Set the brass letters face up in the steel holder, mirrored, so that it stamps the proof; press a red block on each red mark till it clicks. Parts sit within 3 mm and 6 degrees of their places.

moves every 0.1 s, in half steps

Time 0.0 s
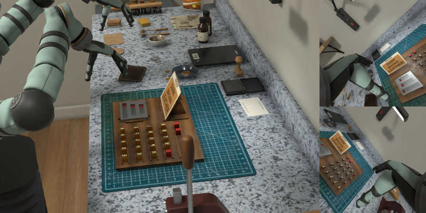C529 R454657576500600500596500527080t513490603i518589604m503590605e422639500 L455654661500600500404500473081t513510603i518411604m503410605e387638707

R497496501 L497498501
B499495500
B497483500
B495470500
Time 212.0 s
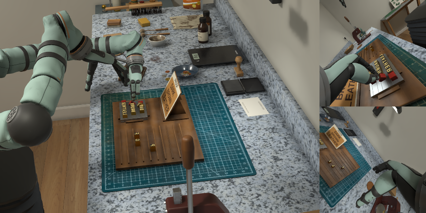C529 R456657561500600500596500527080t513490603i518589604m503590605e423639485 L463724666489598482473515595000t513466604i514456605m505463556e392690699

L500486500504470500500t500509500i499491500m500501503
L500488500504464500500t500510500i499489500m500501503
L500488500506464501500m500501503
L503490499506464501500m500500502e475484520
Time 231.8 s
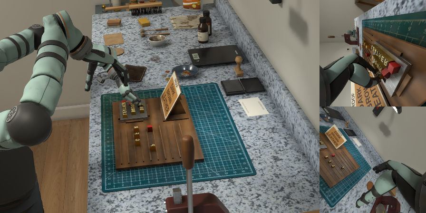C529 R456657561500600500596500527080t513490603i518589604m503590605e423639485 L468726661564577506490500600004t513473604i513449605m505463562e374679712

L498504499
hold
Li499498500
hold
L498498499
Lt500496500i500503500
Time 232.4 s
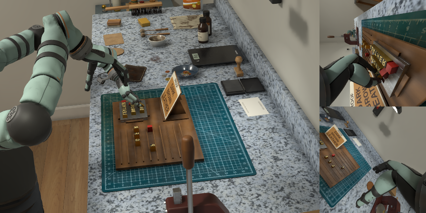C529 R456657561500600500596500527080t513490603i518589604m503590605e423639485 L468727662564577506490500600008t513475605i513447605m505463563e374680712

Lt500494500i501505500
Lt500494500i501505500
Li501503500
Lt500494498i500506498m500500499
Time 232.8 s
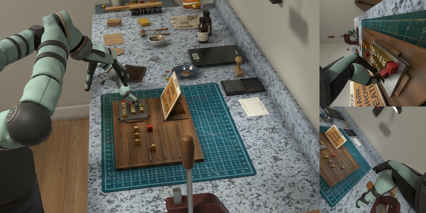C529 R456657561500600500596500527080t513490603i518589604m503590605e423639485 L468727662564577506490500600003t513472605i513449606m505463563e374680712

Lt501489496i502511496m500500497
Lt501486494i502514494
L498492499m500500497
L497488498t501485495i502514495m500500497
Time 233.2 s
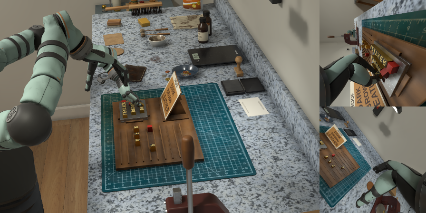C529 R456657561500600500596500527080t513490603i518589604m503590605e423639485 L468727661564577506490500600002t513471604i513451605m505463559e374680712

L497484498
L497484501m500500497
L497488501
hold
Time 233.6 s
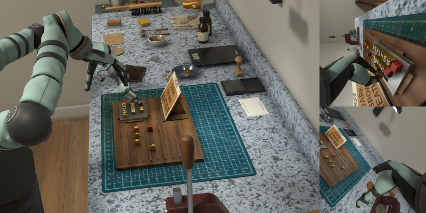C529 R456657561500600500596500527080t513490603i518589604m503590605e423639485 L467724662564577506490500600001t513471604i513450606m506463556e374679713

Lm500500498
hold
L498494499
L498488499m500500498
L498480499501500503500
L500478496498500515500
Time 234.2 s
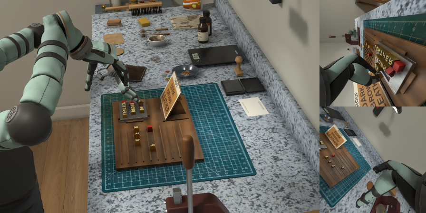C529 R456657561500600500596500527080t513490603i518589604m503590605e423639485 L467723662563577506490500600001t513471604i513450606m506463554e374678713

L502480492497500526500
L501484482496500532500
L498488471495500534500e543478476
L497490461496498535500
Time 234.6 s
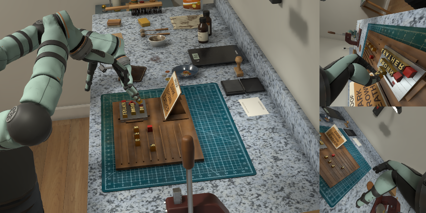C529 R456657561500600500596500527080t513490603i518589604m503590605e423639485 L467720658544590504490501600001t513471604i513450606m506463553e381673709

L492492454495498536500
L491494447495500536500
L490496444496500535500
L490498444495500534500
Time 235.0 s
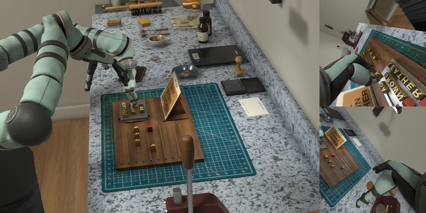C529 R456657561500600500596500527080t513490603i518589604m503590605e423639485 L465720647518598501489501599001t513471604i513450606m506463553e392670701

L491500447495500534500
L493506455495500534500
L495512465497500530500e537522459
L497520477498500524500e529532466
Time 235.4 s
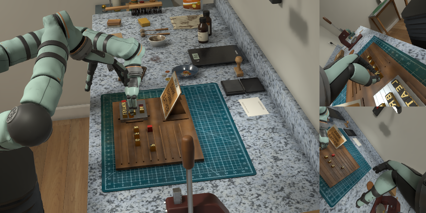C529 R456657561500600500596500527080t513490603i518589604m503590605e423639485 L463722637493600498489501599001t513470604i513450606m506463553e401672692

L498522487496498519500e522530473
L498518496e513526485
L497514501501500503500e505522491
hold
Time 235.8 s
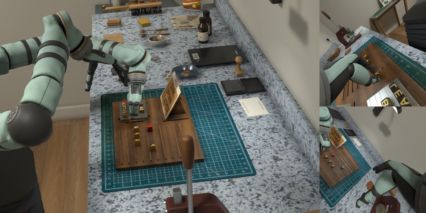C529 R456657561500600500596500527080t513490603i518589604m503590605e423639485 L463727635484599497489501599001t513470604i513450606m506463553e403678689

L496500500
Lt503486495m500499499
hold
L497498501
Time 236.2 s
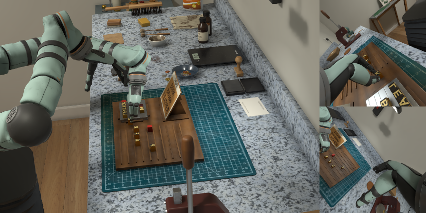C529 R456657561500600500596500527080t513490603i518589604m503590605e423639485 L463727635484599497489501599002t513471604i513450606m506462552e403678689

L497504501497502501500
L497508501495502502500
L497508501e500524496
L497504501e503524495
